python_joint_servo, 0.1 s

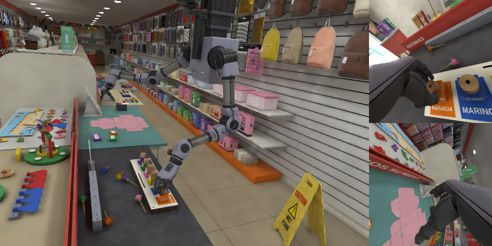R joints 39 38 50 158 69 -154, 541 -698 328, -35 -46 -82, 62 -77 16, 96, tips 15 -12 123, 26 105 124, 5 106 125, -16 106 122, -40 102 103. L joints -13 8 86 -13 -42 37, 387 366 90, 0 -1 -100, -90 -43 1, 39, tips 15 -20 124, 23 -74 126, 5 -73 125, -11 -41 66, -27 -38 60. Torso joints 696. Base. Camera 734 1361 745, -38 -88 -28, -92 37 8
right.servo_j([0.688, 0.658, 0.865, 2.749, 1.197, -2.680])
right.gripper.move(0.096)
right.move_thumb(0.015, -0.012, 0.123)
right.move_index(0.026, 0.105, 0.124)
right.move_middle(0.005, 0.106, 0.125)
right.move_ring(-0.016, 0.106, 0.122)
right.move_little(-0.040, 0.102, 0.103)
left.servo_j([-0.223, 0.142, 1.509, -0.231, -0.729, 0.651])
left.gripper.move(0.039)
left.move_thumb(0.015, -0.020, 0.124)
left.move_index(0.023, -0.074, 0.126)
left.move_middle(0.005, -0.073, 0.125)
left.move_ring(-0.011, -0.041, 0.066)
left.move_little(-0.027, -0.038, 0.060)
torso.move(0.696)
base.move(0.000, 0.000, 0.000)

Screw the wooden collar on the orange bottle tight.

left.servo_j([-0.151, 0.051, 1.412, -0.572, -0.924, 1.197])
left.move_thumb(0.015, -0.019, 0.125)
left.move_index(0.023, -0.074, 0.125)
